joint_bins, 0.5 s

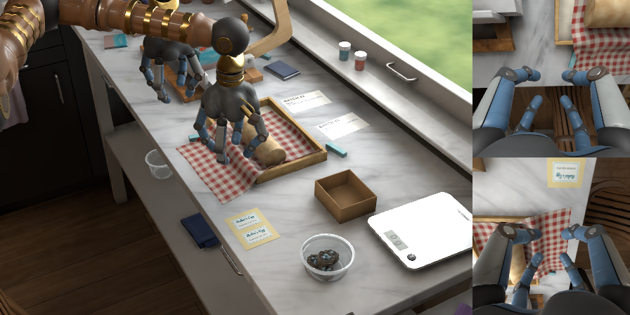R joints -72 86 99 112 96 86 2, 589 -62 101, -4 1 -100, -73 68 4, 61, tips 0 -40 178, 41 0 178, 0 40 178, -39 0 178. L joints 55 84 -94 125 -98 90 25, 552 208 130, 0 0 -100, 71 -71 0, 65, tips 0 43 178, 43 0 179, 0 -42 179, -42 0 179. Torso joints 394. Base. Camera 134 -1141 965, 32 73 -61, 90 -43 -4

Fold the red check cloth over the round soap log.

116 125 129 165 139 127 102 84 128 125 129 132 128 130 128 132 130 123 128 130 86 119 125 125 118 130 174 85 128 128 128 128 128 128 128 128 128 128 128 128 127 128 128 128
